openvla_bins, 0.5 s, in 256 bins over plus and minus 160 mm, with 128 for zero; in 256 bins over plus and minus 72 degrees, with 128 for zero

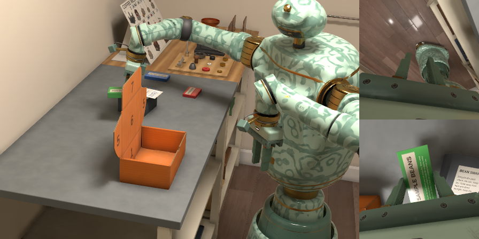R -189 -104 2075, -28 86 43, 0 -45 89, 57. L 219 117 1597, -6 91 42, -42 -40 81, 34. Base. Camera 1781, 5 -90 -42

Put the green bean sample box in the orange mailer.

218 152 86 129 130 123 119 128 128 128 128 128 128 78 128 128 128
